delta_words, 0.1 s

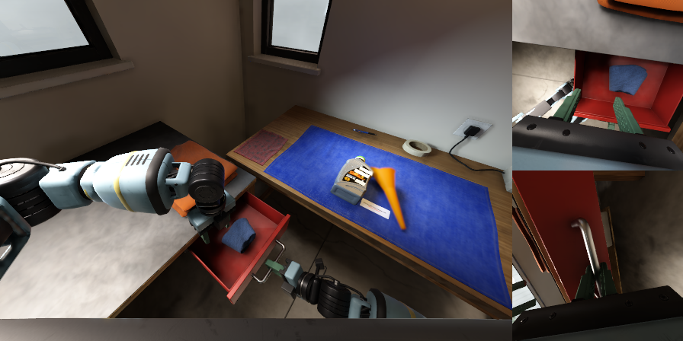R 50 632 172, -69 51 52, 41 86 -31, 12. L -115 477 220, -7 100 -7, 69 9 72, 60. Base. Head 0 46. Camera 1343, 0 72 70, 100 0 0

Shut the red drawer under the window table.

R right 5 down 3 near 2 tipright 1 close 12 L left 31 up 19 near 30 tipaway 2 cw 4 tipright 3 B500500500 E500500
